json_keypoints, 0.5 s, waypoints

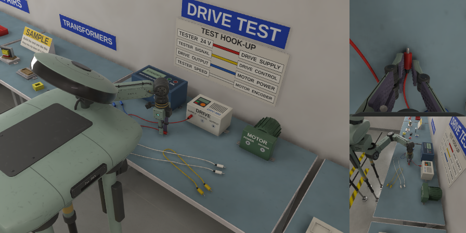R 642 59 19, 1 -5 -100, -98 -18 0, 12. Base. Camera -371 -671 1053, 67 44 -60, 58 -81 5
{"arm": {"points": [640.9, 65.3, 138.4, 658.4, 62.2, 18.7, 626.4, 56.5, 18.5]}, "base": [0.0, 0.0, 0.000]}

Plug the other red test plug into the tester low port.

{"arm": {"points": [641.4, 66.5, 154.4, 652.4, 62.1, 34.6, 632.7, 58.6, 34.6]}}
